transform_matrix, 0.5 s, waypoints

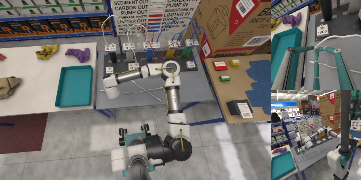R 606 161 881, 66 25 -71, -42 -66 -63, 5, tips 0 -13 198, 3 6 196, -4 6 197. Base. Camera 156 -13 1739, 35 -6 -93, -16 -99 0
matrix: 0.623 -0.423 0.658 0.606 -0.711 -0.656 0.252 0.161 0.325 -0.625 -0.710 0.881; gripper: 0.005; thumb: 0.000 -0.013 0.198; index: 0.003 0.006 0.196; middle: -0.004 0.006 0.197
base: 0.000 0.000 0.000

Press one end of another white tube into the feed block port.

matrix: 0.502 -0.101 0.859 0.699 -0.311 -0.948 0.070 0.137 0.807 -0.302 -0.508 0.912; gripper: 0.031; thumb: 0.000 0.014 0.186; index: -0.020 -0.017 0.181; middle: 0.022 -0.013 0.181
